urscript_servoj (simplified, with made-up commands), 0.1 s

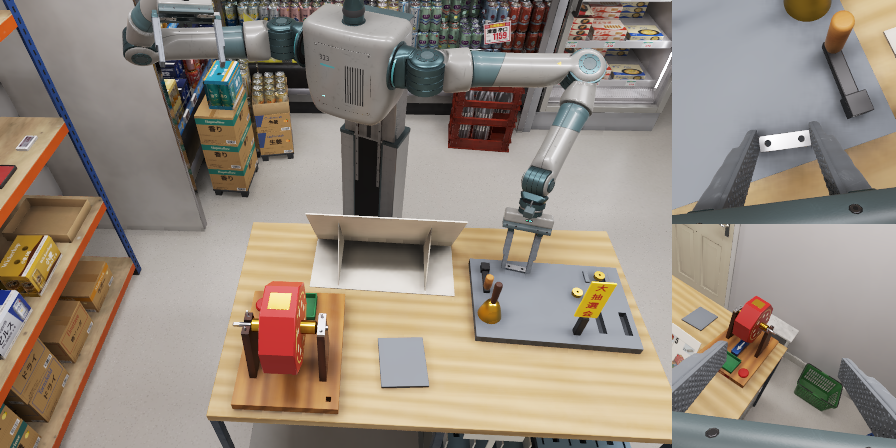R joints 91 53 -29 128 -87 90 23, 510 -197 611, 66 56 -51, 72 -66 20, 128. L joints 84 120 -122 123 -122 36 28, 268 641 41, 40 8 -91, 19 -98 0, 57. Torso joints 807. Base. Camera 1337 666 1216, -60 -35 -72, -48 88 -3
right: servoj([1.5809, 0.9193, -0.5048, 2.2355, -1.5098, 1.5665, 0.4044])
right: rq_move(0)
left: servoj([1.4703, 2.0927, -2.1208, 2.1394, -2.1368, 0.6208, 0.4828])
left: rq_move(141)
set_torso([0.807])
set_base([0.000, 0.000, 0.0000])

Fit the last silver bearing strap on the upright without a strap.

left: servoj([1.4611, 2.0980, -2.1005, 2.1479, -2.1230, 0.6302, 0.4760])
left: rq_move(161)
set_base([0.000, 0.000, -0.0002])
